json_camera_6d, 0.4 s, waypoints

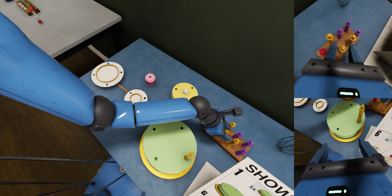R 40 288 386, 11 -24 97, 99 11 -9, 94. L 329 144 580, 70 51 50, -26 83 -50, 37. Base. Camera 669, -2 -51 -86
{"right": {"position": [0.040, 0.288, 0.386], "rotation": [0.083, -0.966, -0.246, 0.990, 0.107, -0.087], "gripper": 0.094}, "left": {"position": [0.329, 0.144, 0.580], "rotation": [0.665, -0.221, -0.714, -0.256, 0.830, -0.495], "gripper": 0.037}, "base": [0.000, 0.000, 0.000]}

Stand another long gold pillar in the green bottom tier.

{"right": {"position": [0.041, 0.287, 0.385], "rotation": [0.090, -0.965, -0.247, 0.989, 0.116, -0.092], "gripper": 0.094}, "left": {"position": [0.329, 0.144, 0.579], "rotation": [0.672, -0.212, -0.709, -0.260, 0.830, -0.494], "gripper": 0.000}, "base": [-0.001, 0.001, 0.000]}
